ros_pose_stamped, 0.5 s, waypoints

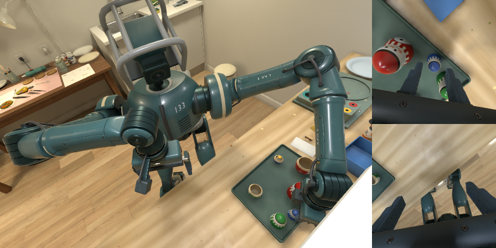R 352 1 1048, 0 0 -100, 0 -100 0, 110. L 457 373 847, -1 0 -100, 85 -53 0, 41. Base. Camera 573 100 1485, -67 -5 -74, 12 98 -17
right_pose: {position: {x: 0.3524, y: 0.0008, z: 1.0477}, orientation: {x: -1.000, y: 0.000, z: 0.000, w: 0.001}}
right_gripper: {position: 0.1100}
left_pose: {position: {x: 0.4566, y: 0.3733, z: 0.8470}, orientation: {x: 0.874, y: 0.486, z: -0.004, w: 0.000}}
left_gripper: {position: 0.0408}
base: {forward: 0.0000, left: 0.0000, turn_left: 0.000}

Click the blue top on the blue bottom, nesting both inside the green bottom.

right_pose: {position: {x: 0.3525, y: 0.0008, z: 1.0476}, orientation: {x: -1.000, y: 0.000, z: 0.000, w: 0.001}}
left_pose: {position: {x: 0.4559, y: 0.3718, z: 0.8145}, orientation: {x: 0.874, y: 0.486, z: -0.004, w: 0.000}}
base: {forward: -0.0002, left: -0.0001, turn_left: 0.000}
